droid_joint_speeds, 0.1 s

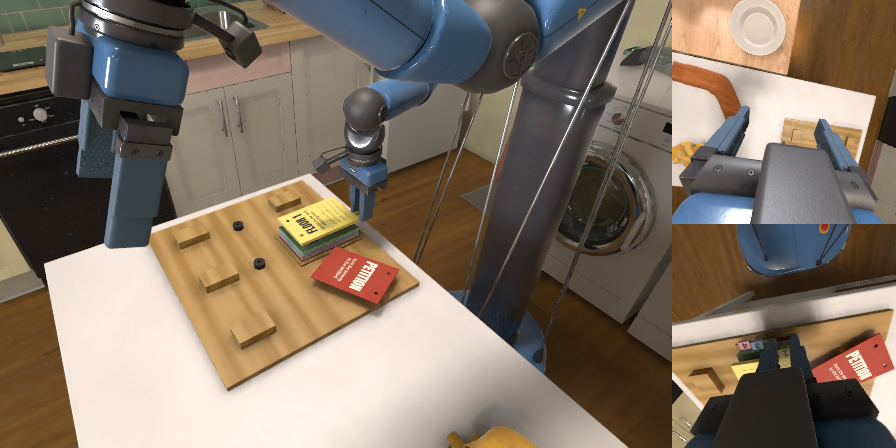R joints -24 -13 111 0 -98 -156, 330 -105 68, 0 0 -100, 1 100 0, 20. L joints -6 57 66 0 -101 6, 773 136 418, 38 -5 -92, -1 -100 5, 94. Torso joints 781. Base. Camera 789 473 612, -44 -65 -62, -82 57 -1

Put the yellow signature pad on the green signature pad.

[-0.01, 0.00, -0.06, 0.00, 0.06, 0.01, 1.00, 0.00, 0.00, 0.01, 0.00, 0.00, 0.00, 0.00, 0.000, 0.000, 0.000, 0.00]
